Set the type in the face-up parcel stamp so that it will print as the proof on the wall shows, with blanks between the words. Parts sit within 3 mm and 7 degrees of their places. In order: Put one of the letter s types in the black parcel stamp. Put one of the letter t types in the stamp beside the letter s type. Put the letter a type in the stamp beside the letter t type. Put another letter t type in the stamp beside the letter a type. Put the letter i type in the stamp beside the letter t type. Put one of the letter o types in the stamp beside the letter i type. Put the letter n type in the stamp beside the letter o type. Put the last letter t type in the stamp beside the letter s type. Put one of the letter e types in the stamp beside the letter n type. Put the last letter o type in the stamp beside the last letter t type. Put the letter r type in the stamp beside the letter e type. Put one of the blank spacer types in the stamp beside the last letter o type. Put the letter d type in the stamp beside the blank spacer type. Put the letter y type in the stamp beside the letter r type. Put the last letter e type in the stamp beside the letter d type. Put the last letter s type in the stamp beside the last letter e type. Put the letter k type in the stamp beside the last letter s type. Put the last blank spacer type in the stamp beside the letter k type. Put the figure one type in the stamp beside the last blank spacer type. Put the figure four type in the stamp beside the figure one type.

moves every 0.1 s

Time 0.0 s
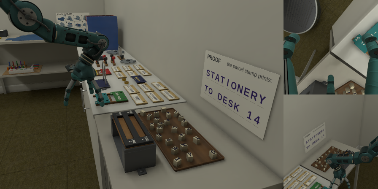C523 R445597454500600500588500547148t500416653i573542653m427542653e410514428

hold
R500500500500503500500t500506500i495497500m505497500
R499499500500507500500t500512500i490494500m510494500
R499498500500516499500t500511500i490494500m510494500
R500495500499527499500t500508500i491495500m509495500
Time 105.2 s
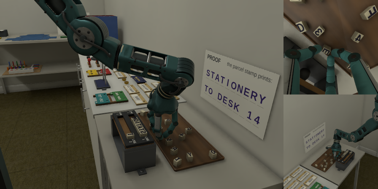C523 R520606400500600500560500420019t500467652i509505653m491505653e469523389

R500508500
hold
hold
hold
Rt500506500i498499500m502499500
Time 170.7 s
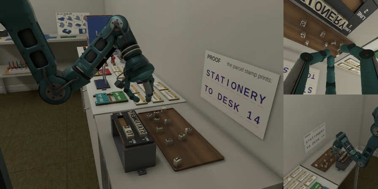C523 R509578417530592527466484593020t500490653i530517653m491505653e437563400

R527510524530543487500
R525517524531544492500
R522521523532545497500
R517524521532545503500
R513525520532544507500
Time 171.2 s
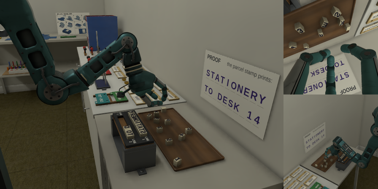C523 R521588429561571534534437570020t500490653i530517652m491505653e436563400

R509524516530544511500
R507521513529545514500
R504516510527545517500
R501512507526545520500
R498507504524545522500
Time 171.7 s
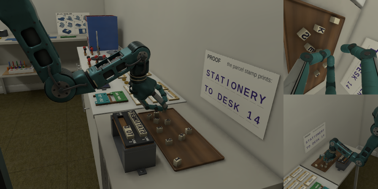C523 R523597435562577518579439488020t500490653i530517652m491505653e441562401

R496505502521545524500
R494503500518544525500
R492502499516545527500
R491503497513545527500
R491503497509545527500
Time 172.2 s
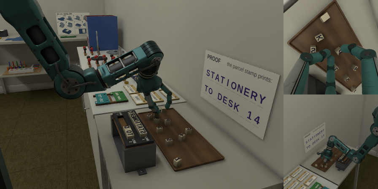C523 R518599434530595504555486418020t500490653i530517652m491505653e449559401

R491504496506541525500
R492504497503535522500
R494505497501526516500
R497504498500516509500
R498502499500508504500
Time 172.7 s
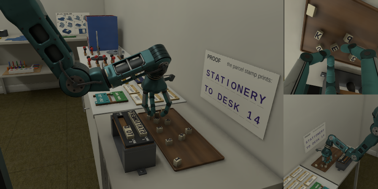C523 R515601433501600500512500401020t500490653i530517652m491505653e453557401

hold
hold
hold
R499507500
R499513500
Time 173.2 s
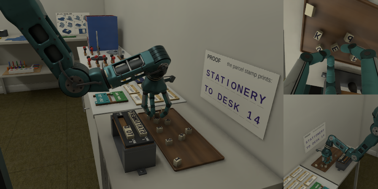C523 R514603433500600500511500401020t500490653i530517652m491505653e453557401

R499515500
R500512500
R500508500
hold
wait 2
Rt500502500i497498501m502499500
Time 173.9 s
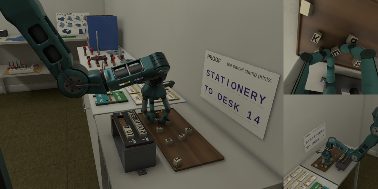C523 R514607433500600500511500401020t500490653i530517652m491505653e452558400

hold
Rt500501500i496498501
Ri495497500
Ri495497500
Ri494497499
Rt500501499i493496498m502499499
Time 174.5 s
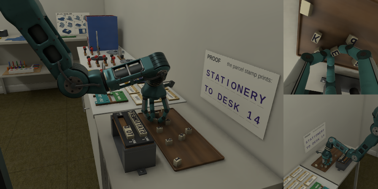C523 R514607433501600500511500401015t500491653i525515654m492505653e452558400

Rm503498499
Rt500502498i493496497
Rm504498498
Rt500503499m505497498
Rm505497497
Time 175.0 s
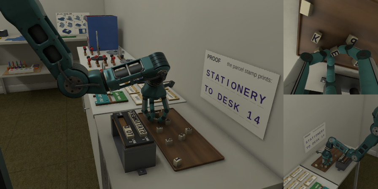C523 R514607433500600500511500401014t500491652i525514653m492504653e452558400

R500499500
R500495500499499500500
R501489499499497499500
R504481497499490493500
R508477492499481487500
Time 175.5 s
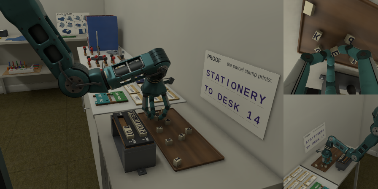C523 R515603432504600499517498401014t500492652i525514653m493504653e452558400

R513481488497471480500
R518487486495463475500
R520492485492459473500
R520494485490459472500
R519494485486459472500
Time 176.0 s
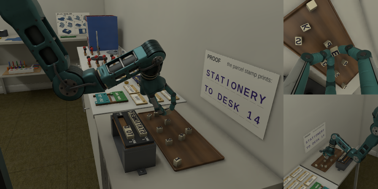C523 R525596425545589506566471431014t500492652i525514653m493504653e449559398

R518493485483459473500
R516490485480460474500
R512487485477461476500
R507484484474461479500
R501481483471460482500
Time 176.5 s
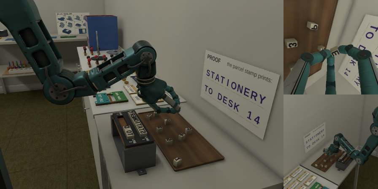C523 R533591418570568519570429495014t500492652i525514653m493504653e443562396

R494479482469460486500
R487479481467461490500
R480480480467461494500
R474482480467460498500
R468485479468459501500
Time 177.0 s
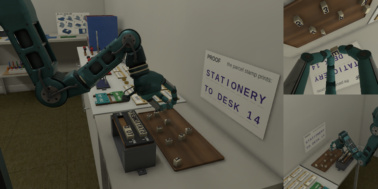C523 R527580409565569532530438573014t500492652i525514653m493504653e438563395

R464488480469458504500
R461493480470458505500
R460496480471458506500
R460502481472458507500
R461506483473458508500
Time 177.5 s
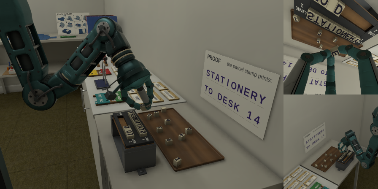C523 R505576397533591525460490591014t500492652i525514653m493504653e428565393

R467511485477463507500
R474514488482470505500
R484515493489481503500
R493514497495491502500
R498509500499497501500
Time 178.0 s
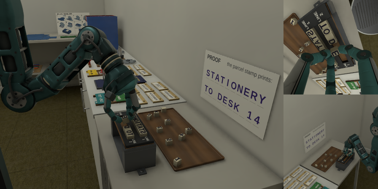C523 R493583391517598510424507564014t500492652i525514653m493504653e416565392

R500504500500499500500
R500500500
hold
hold
hold
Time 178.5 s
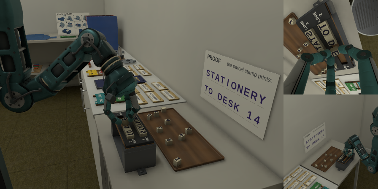C523 R493584391517598510423507564014t500492652i525514653m493504653e415565392

R500503501498501499500
R500506501497501498500
R499506501
R499503500499501500500
R499502500499501501500
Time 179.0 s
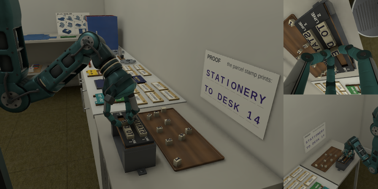C523 R492586391518598506424510565014t500492652i525514653m493504653e412565392

R500501500498500504500
R502503500496500512500
R505504500495500518500
R506504499496500514500
R504503498
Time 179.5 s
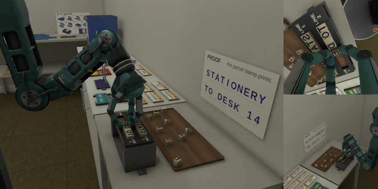C523 R493588391499600500423499564014t500492652i525514653m493504653e425565393

R502502497
R501500497
R501500497
hold
hold
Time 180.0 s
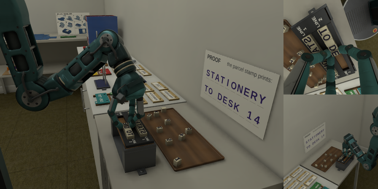C523 R494588390499600500423499564014t500492652i525514653m493504653e425565393

R500500500
Rt500497500i504502500m498501500
Rt500496500m497502500
Rt500495500i503502499
Rt500498500i504502499
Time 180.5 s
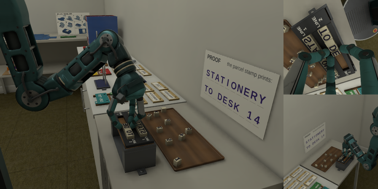C523 R494588390499600500423499564021t500487652i528516653m490506653e425565393

Rt500501500i503501500m501500500
Rt500503500
hold
hold
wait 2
R501492501500499500500
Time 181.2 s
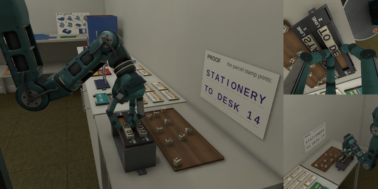C523 R494588390499600500423499564021t500490652i531518653m491505652e425565393

R503483505500498500500
R510478516499492500500
R518479530499486499500
R526486544499480499500
R531495554500476499500
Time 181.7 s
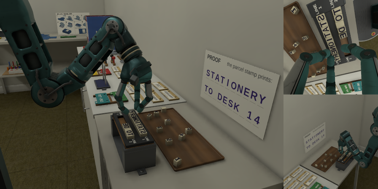C523 R501579401501600499413501549021t500490652i531518653m491505652e436563397

R530506560500475499500
R526517561500476499500
R518529559500477500500
R510537555501479501500
R503539547502483501500
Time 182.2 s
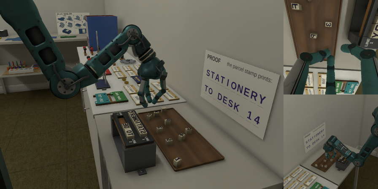C523 R512589431500600498400501509021t500490652i531518653m491505652e442561406

R501536536502487501500
R500527522501492500500
R500519511501496500500
R500510503
hold
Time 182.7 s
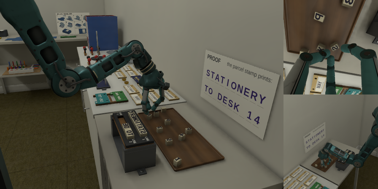C523 R512602442499600499400499495021t500490652i531518653m491505652e441561408

hold
hold
R500506499500498499500
R500511498
R499514498
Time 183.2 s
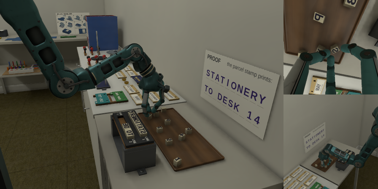C523 R512604442500600499400500494021t500490652i531518653m491505652e440561407

R500512499501499500500
R500508499
R500503499500500499500
hold
hold
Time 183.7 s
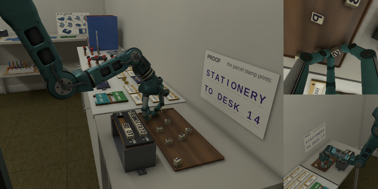C523 R512607442501600500400501493021t500490652i531518653m491505652e439562406

Rt500502500i496498500m502499500
hold
Ri496498500
Ri496498500
Ri496497500
Ri496497500
Ri495497500
Ri494497499m502499499
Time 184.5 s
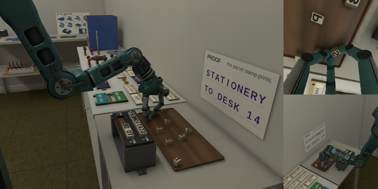C523 R512607442501600500400501493015t500491653i525515654m492505653e439562406

Rt500502500i493496498m503498499
Rt500502499m503498498
Rm504498498
Rm504497497
R500499500
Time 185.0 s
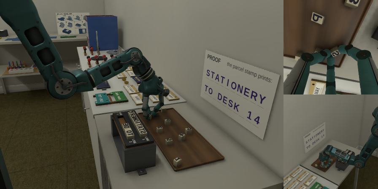C523 R512607442501600500400501493014t500491653i525514654m493504653e439562406

R500495500
R500489499500501500500
R499479493501504500500
R497470485502508499500
R494463474503512497500
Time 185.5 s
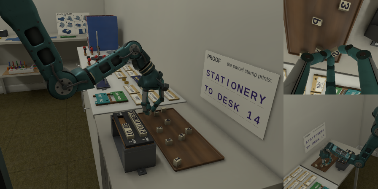C523 R512599439502600501400502499014t500491652i525514654m493504652e439562405

R492458467504516496500
R489456461505519496500
R487459458505520495500
R481470452505522495500
R475483448504523496500
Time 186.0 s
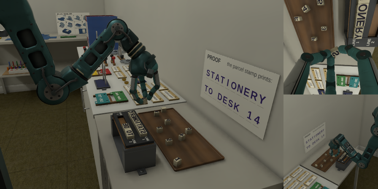C523 R507580421511599508404509528014t500491652i525514654m493504652e434564399

R471494447503524497500
R471501450501523498500
R474509459501519499500
R480514470501515499500
R488516483500509500500
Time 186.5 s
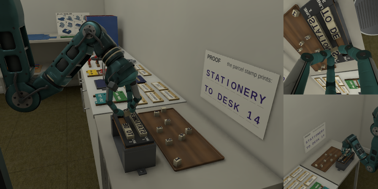C523 R493580396520598507424510564014t500491652i525514654m493504652e417565392

R495514493499504500500
hold
R500503500
hold
hold
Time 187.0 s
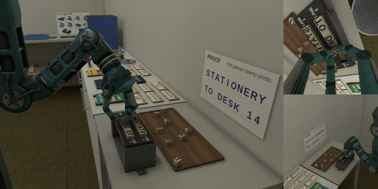C523 R491584394520598506426511567014t500491652i525514654m493504652e413565391

R501503501499501502500
R501505501497501503500
R500505501
R499503500499500501500
R499502500500500502500
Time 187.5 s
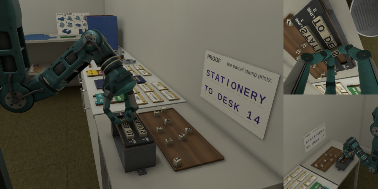C523 R491586394517598503426511567014t500491652i525514654m493504652e414565391

R500501499499500505500
R503502500496500512500
R506504500494500518500
R506504500496500514500
R504503498
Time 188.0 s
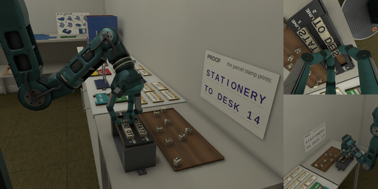C523 R493587394497600497425500567014t500491652i525514654m493504652e427565394

R501503497
R500502496
hold
hold
hold
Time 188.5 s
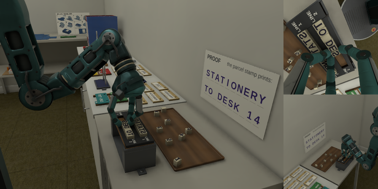C523 R493588393497600497425500567014t500491652i525514654m493504652e426565394

hold
Rt500498500i504502500m498501500
Rt500496500m497502500
Rt500495500i504502500m497502500
Rt500498500
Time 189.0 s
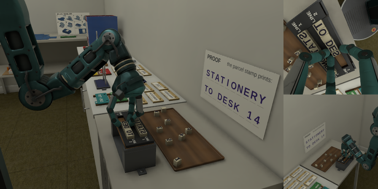C523 R493588393497600497425500567021t500488652i528516654m490506652e426565394

Rt500501500m500500501
Rt500502500i501501499m501499500
Rt500502500
Rm502499500
hold
Rm501500500
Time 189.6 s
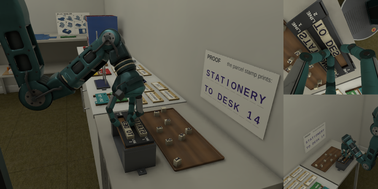C523 R493588393497600497425500567020t500489652i530517653m491505653e426565394

hold
hold
R501492500
R503484502501502499500
R509478508505509494500
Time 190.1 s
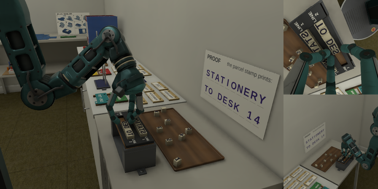C523 R493585393498600498426500567020t500490652i530517653m491505652e429565395

R517477516511518489500
R526483526518527485500
R532491533523535483500
R535501536526539484500
R536506537528540485500
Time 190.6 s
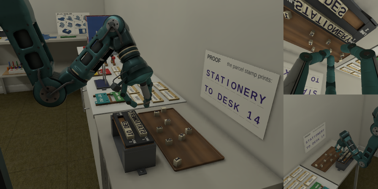C523 R507578407528593523466487593020t500490652i530517653m491505652e436563397

R533511537529541489500
R530514536531541492500
R526517535532541497500
R522518533532541501500
R517518530532540506500
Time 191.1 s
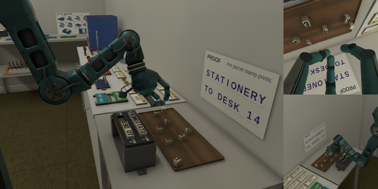C523 R523585426560572535529440574020t500490652i530517653m491505652e438563400

R513519527532540510500
R507518525530539515500
R503516523528539519500
R498514520525539523500
R495512517522539525500
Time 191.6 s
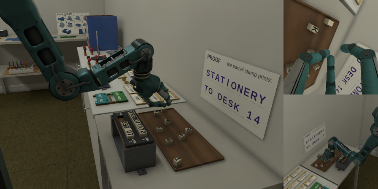C523 R526594439562574526577436500020t500490652i530517653m491505652e445560402

R492510514518539528500
R489509511513539531500
R487507509507539533500
R486506508503537533500
R487505506499531530500
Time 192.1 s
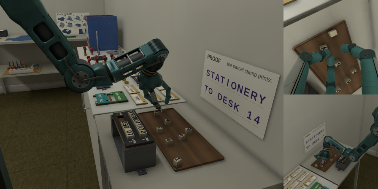C523 R519599444527596509575485435020t500490652i530517653m491505652e456555406

R488504503496524526500
R491503501496516518500
R495503500498509511500
R498503500499504505500
hold
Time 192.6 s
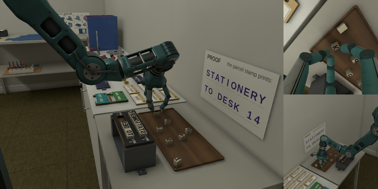C523 R515601445499600500557501418020t500490652i530517653m491505652e463550408

hold
hold
R500506500500501499500
R501511501500501498500
R501514501
R501513500
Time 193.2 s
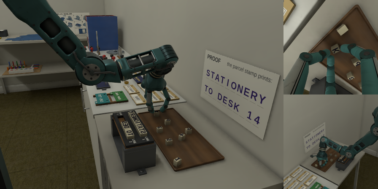C523 R515605445501600500556500417020t500490652i530517653m491505652e462551408

hold
R500503500
hold
hold
Rt500502500i496498500m501499500
hold
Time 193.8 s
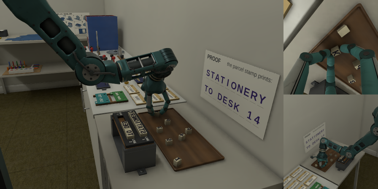C523 R515607445501600500556499417018t500491652i528516653m492505653e462551408

Ri496498500
Ri495497500
hold
Rt500501500i495497500m501499500
Rt500502500i494497499m502499500
Ri493496498m503498499
Rt500503499m504498498
Rt500503498m505497497
Rt500503497m504498497
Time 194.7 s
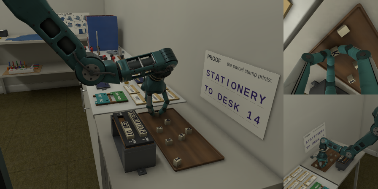C523 R515607445501600500556499417014t500492653i525514654m492504653e462551408

hold
R500499500
R500494500
R501489500501499498500
R503483499502494491500
